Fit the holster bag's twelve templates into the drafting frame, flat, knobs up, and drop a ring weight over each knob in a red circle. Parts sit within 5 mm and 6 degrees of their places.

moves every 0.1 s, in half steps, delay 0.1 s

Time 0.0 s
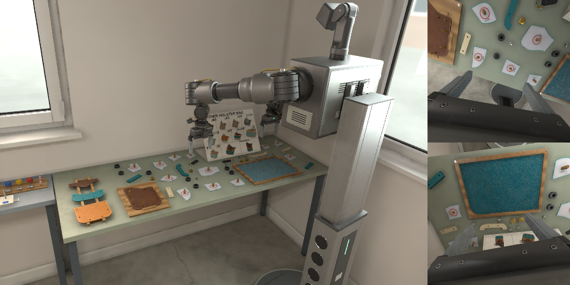C524 R591689711500600500419500442110e634647649 L489685636500600500581500558110e484592581

hold
R500504500 L500504500
R500516500e500516500 L500516500e500516500
R500532500e500534500 L500532500e500534500
R500548500e500548500 L500548500e500548500
R500556500e503548500 L500556500e503552500
R500554500e503546500 L500554500e501550502
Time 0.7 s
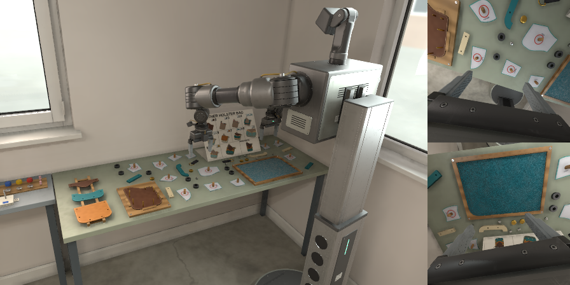C524 R591694711500600500419500442110e634653649 L489691636500600500581500558110e485598581

R500548500e503546500 L500548500e500548500
R500546500e500546500 L500546500e500546500
R502546499e500546500 L502546499e500546500
R500544500e500544500 L500544500e500544500
R500540500e500544500 L500540500e499542498
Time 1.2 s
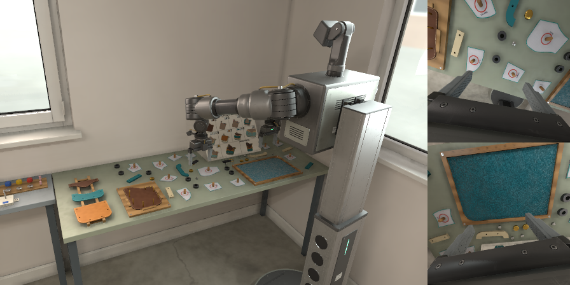C524 R591707711500600500419500442110e634664649 L489703636500600500581500558110e485610581

R500540500e497544500 L500540500e499542498
R502530499e494544500 L500530500e496536498
R500516500 L500516500
hold
hold
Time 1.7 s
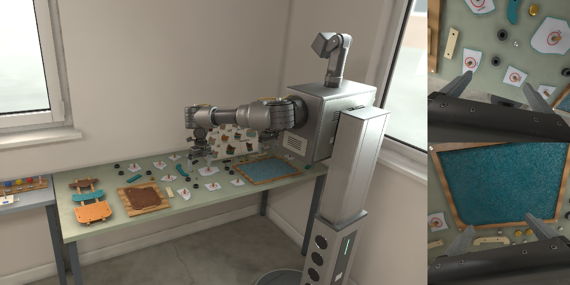C524 R591716711500600500419500442110e634674649 L489712636500600500581500558110e484619581

hold
hold
hold
R500500500
R501498504504498499500
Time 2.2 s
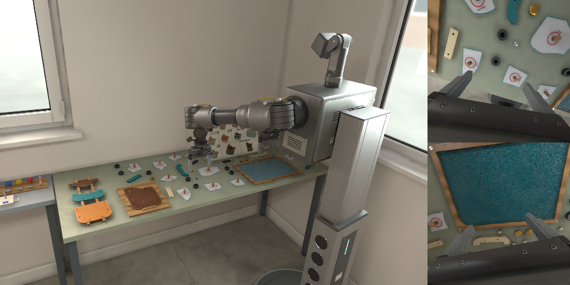C524 R591715711500600500419500442110e634674649 L489712636500600500581500558110e484619581

R502494514509492498500
R504488526515486495500
R504484536522480495500
R505480543528472492500
R506476547532464488500
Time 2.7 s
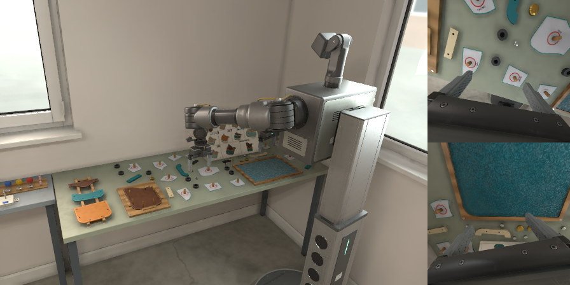C524 R592713716503599512425510434110e636674652 L489712636500600500581500558110e484619581

R505474549535458486500
R505478543535450483500
R503484534536444480500e555488545
R495486522534438479500e554482548
R473484505530434482500e546476548
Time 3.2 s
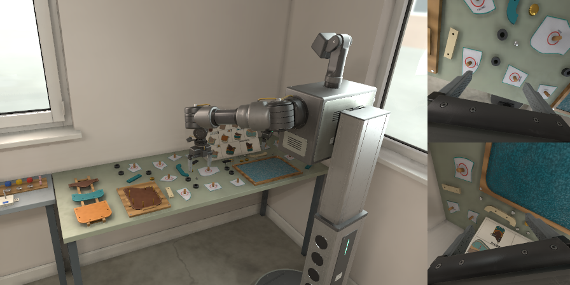C524 R593708727505590543461542418110e648672661 L489712636500600500581500558110e484619581

R435474482525430489500e528470545
R389462453521428500500e502464543
R357452422518424508500e483460541
R354454396512424511500e471456540
R368464376508422506500e470452539
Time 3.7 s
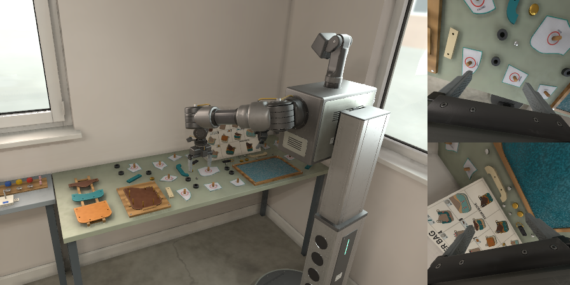C524 R570700717477579556513560421110e653664673 L489712636500600500581500558110e484619581

R396480360503420500500e472448537
R431500351500422494500e476448536
R466518353497426487500e479448537
R500536358496430480500e480448535
R532546371494434474500e482444534
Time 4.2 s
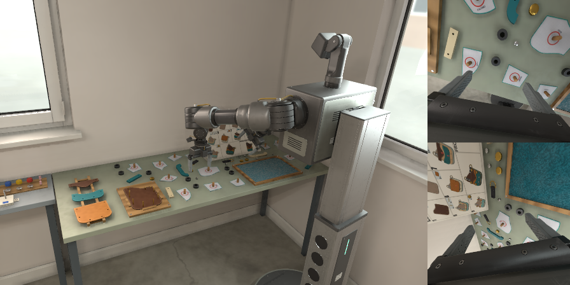C524 R552699683451580534560560447110e647652681 L489712636500600500581500558110e484619581

R560554386491440468500e485448531
R584554407491448465500e488450526
R600554426492454462500e490452525
R609550443493460461500e493454522
R612542459493466461500e493458519
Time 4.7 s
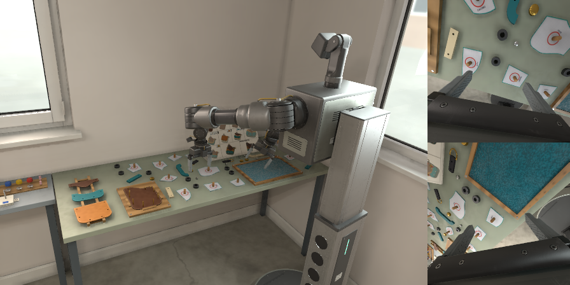C524 R570712659465593509591536480110e644640689 L489712636500600500581500558110e484619581

R611534473494472463500e493460516
R604524483496480467500e495464515
R592518490497484471500e495470512
R574510495496488477500e497476508
R557506499497490481500e494480505
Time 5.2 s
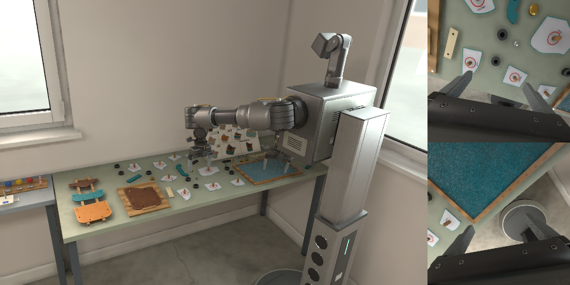C524 R596720654492600501600508498110e643631693 L489712636500600500581500558110e484619581

R538502499498494486500
R520502499
hold
hold
hold
B503500503
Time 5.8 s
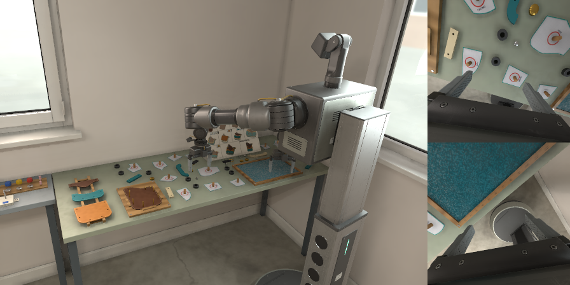C524 R603720654500600500600500502110e643629694 L489712636500600500581500558110e484619581

B513500513
B527501528
R493502504 L493504501 B541502544
B551502554
B557503559
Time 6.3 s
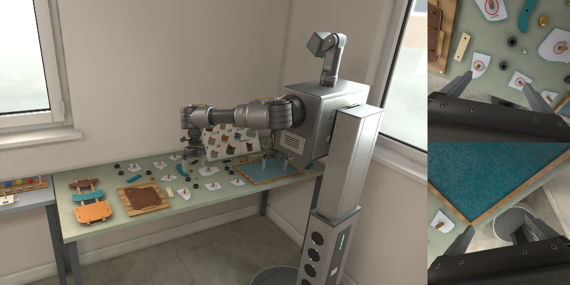C524 R591720659499600500600501509110e626629702 L478711633499600500577500564110e477619578

L499502498 B559503561
R500498497 B555503558
B548502549
L502498499 B535501537
B521501521
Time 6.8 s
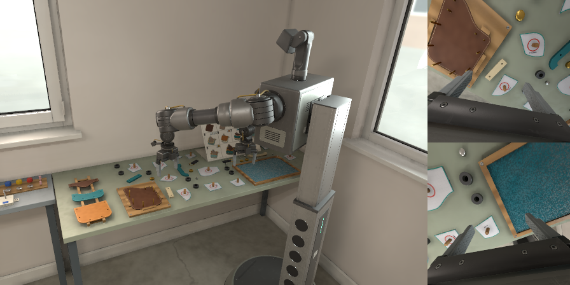C524 R550721672500600500596500530110e577629721 L445712622500600500562500579110e456619568

R507498499 L507494502 B507500511
R512496498 B500500513
L507494499 B499500528
L499500496 B500500544
R492502497 B500500558
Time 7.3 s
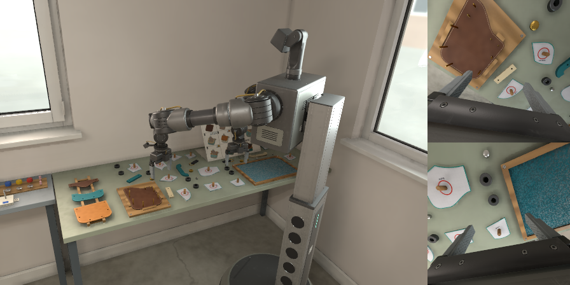C524 R541720671500600500593500537110e563629722 L440711614500600500556500583110e454619561

R492502497 L493506495 B500500566
B500500571
L506496498 B500500573
R503498500500498500500 L504496499 B499500570
B500500564
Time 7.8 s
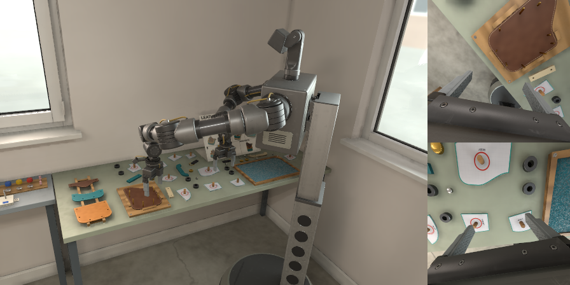C524 R521720655500600500582500558110e531629710 L437712575500600500534500594110e464619527

R498500501500500500500 L498500501 B500500555
B500500542
L501498504 B500500526
hold
R504500505 L501498507
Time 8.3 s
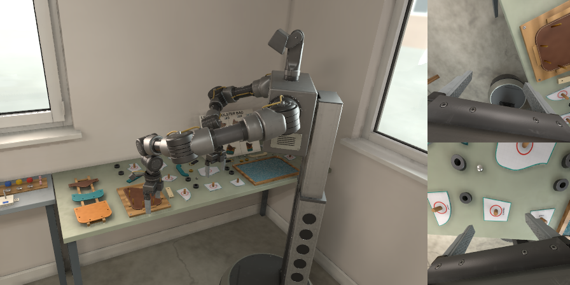C524 R510720640500600500570500572110e510629697 L442712547500600500517500599110e477619505

hold
hold
hold
R502500499500500500460
R500502500500502500460
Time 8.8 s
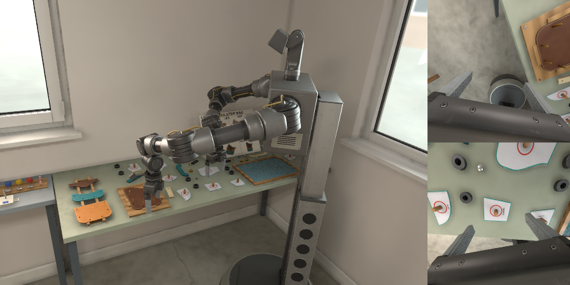C524 R510720641500600500570500572110e510629697 L442712548500600500517500599110e477619505

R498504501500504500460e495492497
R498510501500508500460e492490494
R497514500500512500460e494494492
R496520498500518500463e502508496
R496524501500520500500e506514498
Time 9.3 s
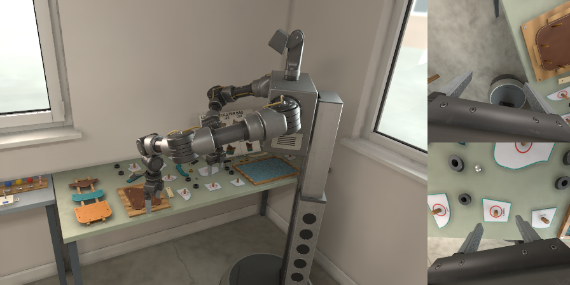C524 R510722641500600500573500568070e509628696 L442712548500600500517500599110e477619505

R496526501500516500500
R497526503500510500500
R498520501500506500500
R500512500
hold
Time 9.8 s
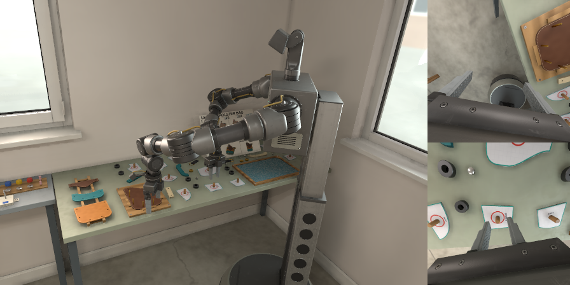C524 R509728641500600500581500559036e511631695 L442712548500600500517500599110e477619505

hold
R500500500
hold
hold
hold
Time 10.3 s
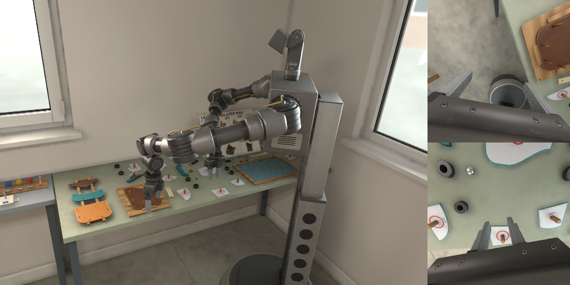C524 R509729641500600500581500559036e511632695 L442712548500600500517500599110e477619505

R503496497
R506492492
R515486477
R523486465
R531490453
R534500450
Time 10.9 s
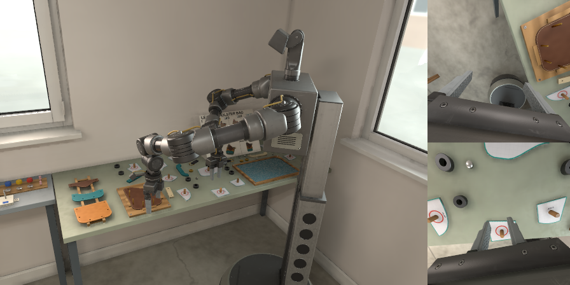C524 R512727637500600500581500559036e510632692 L442712548500600500517500599110e477619505

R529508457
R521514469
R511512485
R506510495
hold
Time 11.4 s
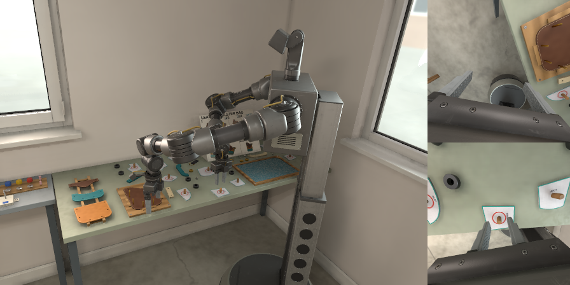C524 R518728628500600500581500559036e508636683 L442712548500600500517500599110e477619505

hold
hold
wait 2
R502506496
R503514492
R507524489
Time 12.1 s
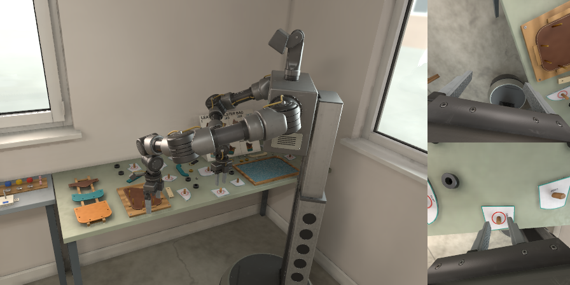C524 R518729628500600500581500559036e508637683 L442712548500600500517500599110e477619505

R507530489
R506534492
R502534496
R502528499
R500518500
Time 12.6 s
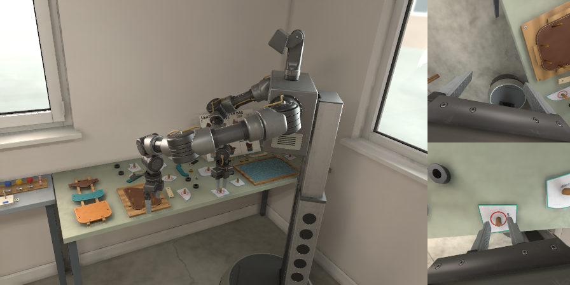C524 R519737626501600500581499559036e510642681 L442712548500600500517500599110e477619505

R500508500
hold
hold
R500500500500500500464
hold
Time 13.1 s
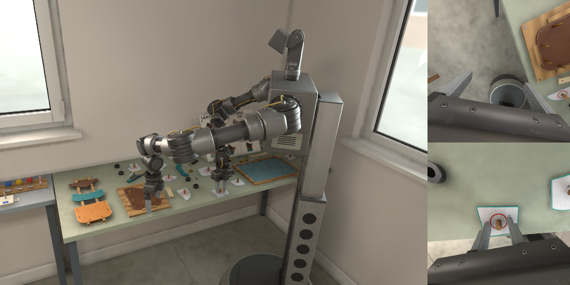C524 R519739626500600500581500559036e511644681 L442712548500600500517500599110e477619505

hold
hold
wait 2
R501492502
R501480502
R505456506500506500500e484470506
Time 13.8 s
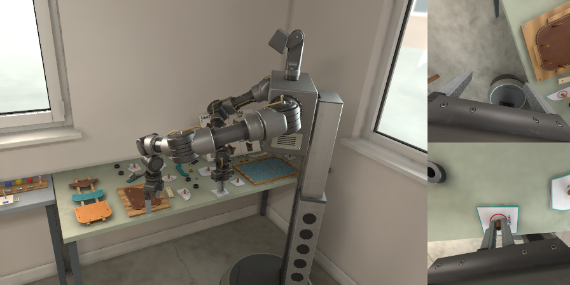C524 R519739626500600500581500559012e511644681 L442712548500600500517500599110e477619505

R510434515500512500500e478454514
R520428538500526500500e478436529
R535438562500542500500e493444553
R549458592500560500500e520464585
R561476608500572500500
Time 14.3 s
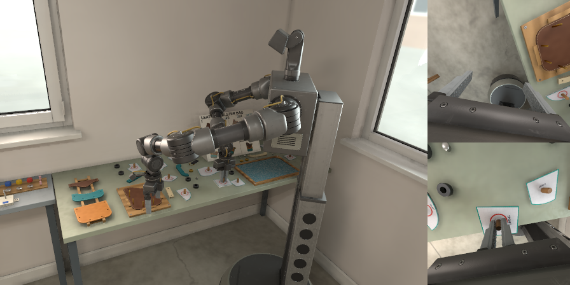C524 R523725632499600500589501545012e507632687 L442712548500600500517500599110e477619505

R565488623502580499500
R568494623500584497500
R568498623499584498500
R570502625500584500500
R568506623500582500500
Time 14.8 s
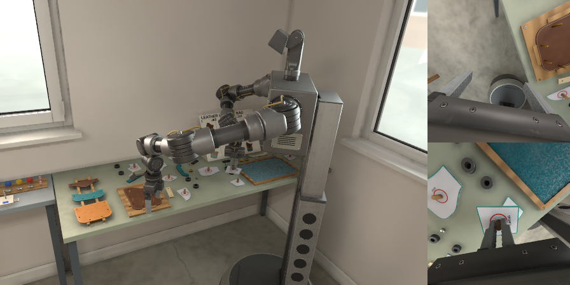C524 R538721661500600500598500479012e526630718 L442712548500600500517500599110e477619505

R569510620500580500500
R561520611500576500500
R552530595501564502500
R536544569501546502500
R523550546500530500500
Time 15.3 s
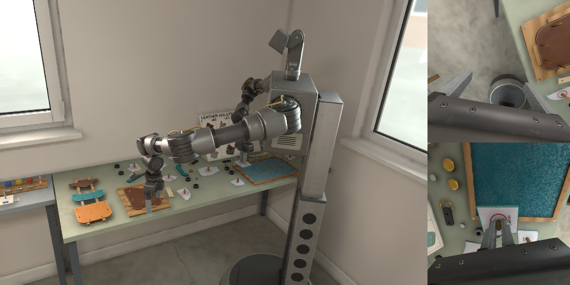C524 R554725689500600500565500424012e565623742 L442711548500600500517500599110e477619505

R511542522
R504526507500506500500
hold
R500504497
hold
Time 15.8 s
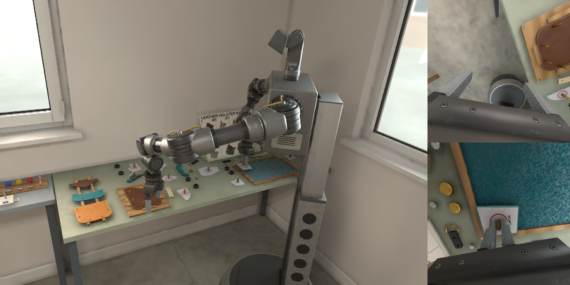C524 R557734695500600500553500415012e572624744 L442712548500600500517500599110e477619505

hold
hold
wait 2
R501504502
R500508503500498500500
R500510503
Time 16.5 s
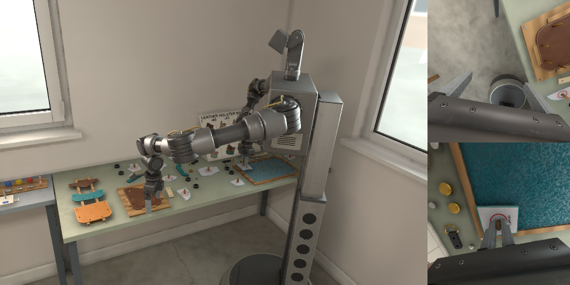C524 R557734695500600500553500415012e572625743 L442712548500600500517500599110e477619505

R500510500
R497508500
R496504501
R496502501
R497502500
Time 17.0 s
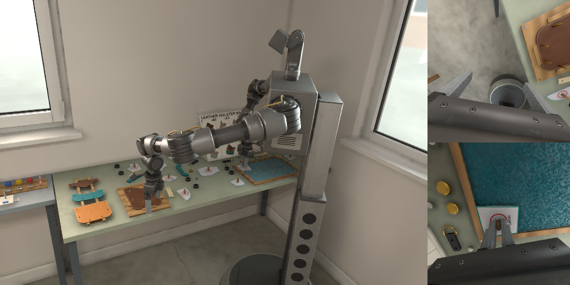C524 R557736696500600500554500416012e572626743 L442712548500600500517500599110e477619505

hold
hold
hold
R500500500500500500514
hold
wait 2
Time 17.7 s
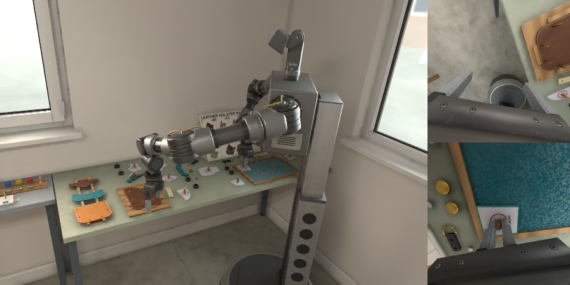C524 R556737696500600500554500416022e571626743 L442712548500600500517500599110e477619505

hold
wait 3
R500490500
R499478498500498500510
R488454495500494500500
R472436489500484500500e478468505
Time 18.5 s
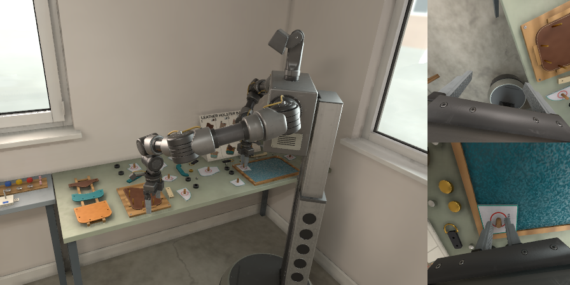C524 R556734695500600500555500416027e572625743 L442712548500600500517500599110e477619505

R442438478500468500500e445476494 L500500500
R415452468500452500500e414488479
R387470460500438500500e389500463
R372482454502430499500e376502450
R363490451502426499500e376502441
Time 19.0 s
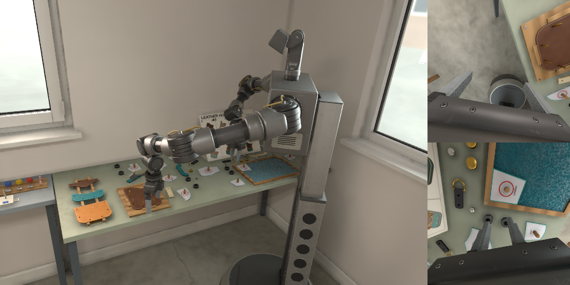C524 R537722689500600500581500441036e557620741 L442712548500600500517500599110e477619505

R362490449500426500500e382492435
R364492448500424500500
R365494450500424500500
R365498450501426502500
R362500449501426502500
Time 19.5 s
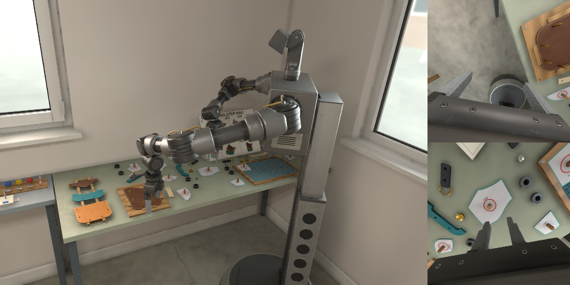C524 R503720676501600500600499502036e529619725 L442712548500600500517500599110e477619505

R365504450500426500500
R364506448498424501500e419490396
R365510450500424503500e424490386
R365510452500424503500
R377512455501430502500
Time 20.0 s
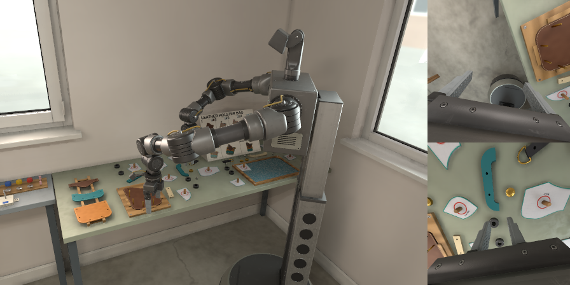C524 R470722664501600500579500562036e508617700 L442712548500600500517500599110e477619505

R390514460501438502500
R417524471501454502500
R445534481500470503500
R475532492500486503500
R492522499501494502500
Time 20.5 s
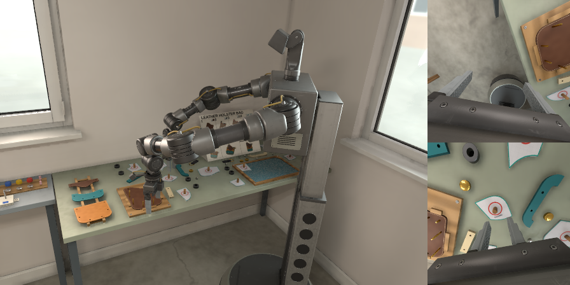C524 R448727655500600500547500588036e499622669 L442712548500600500517500599110e477619505

R500512503
hold
hold
hold
hold
hold
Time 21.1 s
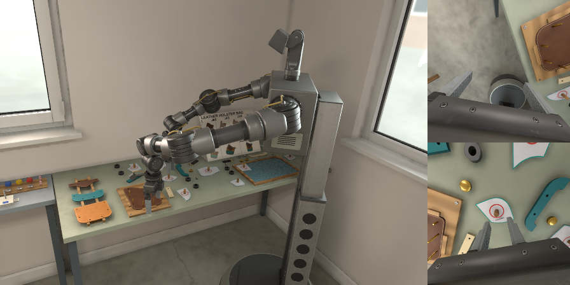C524 R448729655500600500546500589036e499625665 L442712548500600500517500599110e477619505

Re503508500
R498500501e507516496
Re509522492
Re508522488
Re508520485
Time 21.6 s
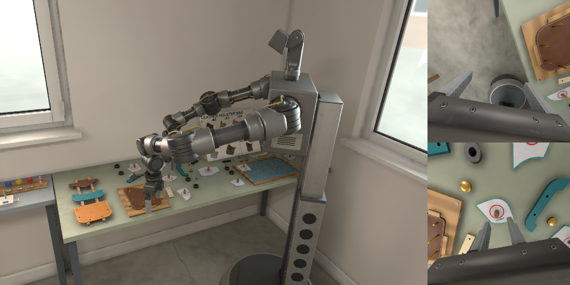C524 R447729656500600500546500589036e500628664 L442712548500600500517500599110e477619505

Re507518484
Re507514484
Re505510485
Re505510488
hold
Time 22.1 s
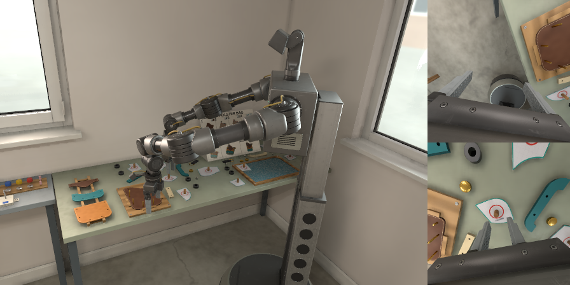C524 R447729656500600500546500589036e501632661 L442712548500600500517500599110e477619505

R503500500
hold
Re508512519
hold
Re514524535
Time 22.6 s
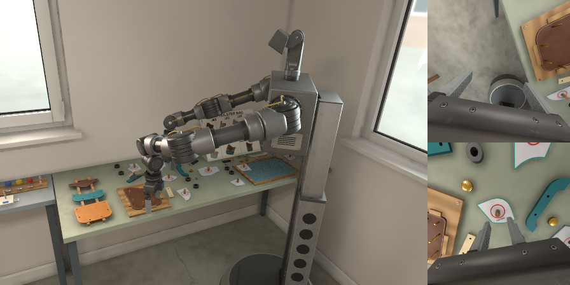C524 R447729655499600500546500589036e502633660 L442712548500600500517500599110e477619505

Re516528534
Re516528528
Re517526520
Re520530517
Re523534515
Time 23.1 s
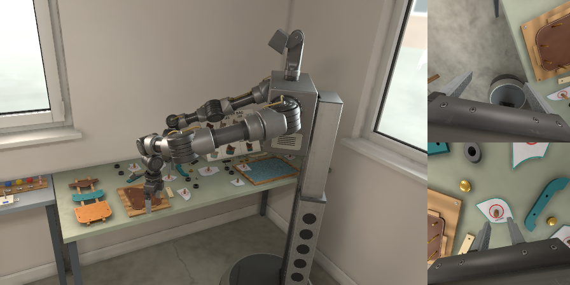C524 R448729656500600500546500589036e505639667 L442712548500600500517500599110e477619505

Re525538510
Re525540505
Re527542501
Re527542495
R500502500e525534492
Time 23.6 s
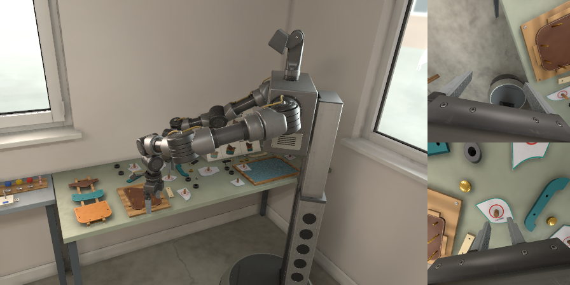C524 R448729656500600500546500589036e511648669 L442712548500600500517500599110e477619505

R496508501e512516492
R490516501
R487526503
R487530503
R490532503
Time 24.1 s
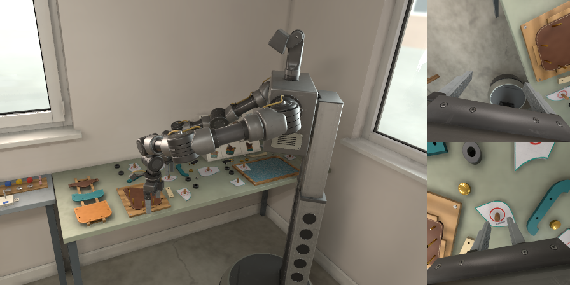C524 R446733656500600500546500589036e512651667 L442712548500600500517500599110e477619505

R496530501
R498522501
R500514500
hold
R500502500
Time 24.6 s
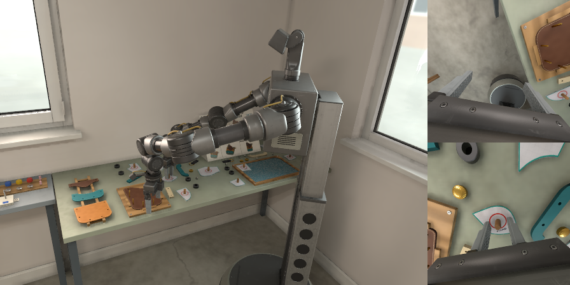C524 R445739657500600500546500589036e510648664 L442712548500600500517500599110e477619505

hold
R500502500500500500464
hold
hold
hold
hold
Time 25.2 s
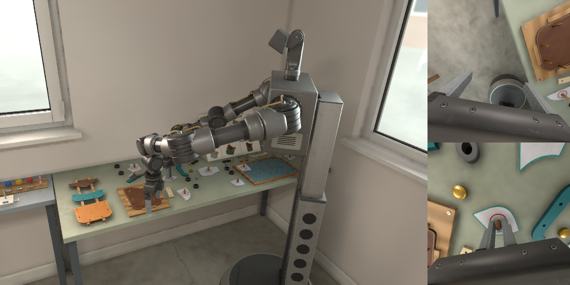C524 R445739656500600500546500589013e510648663 L442712548500600500517500599110e477619505

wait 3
R500492500
R500482500
R500462500
R503444500
R500428500
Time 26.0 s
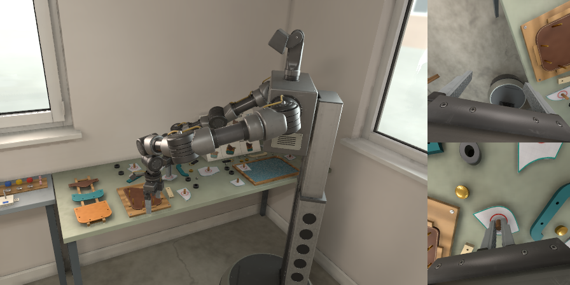C524 R445736656500600501546499589012e511649665 L442712548500600500517500599110e477619505

R501424502
R500432500
R500448500
R500468500
R500484500
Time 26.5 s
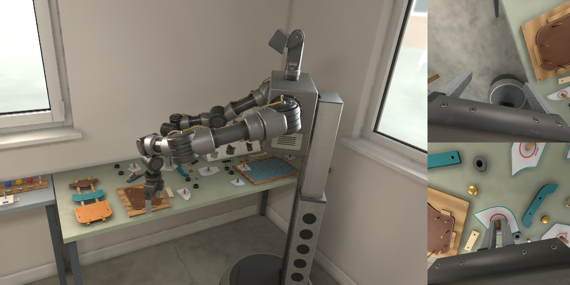C524 R445720657500600501546500589012e511648668 L442712548500600500517500599110e477619505

hold
hold
hold
hold
Re490484506
Re481466511
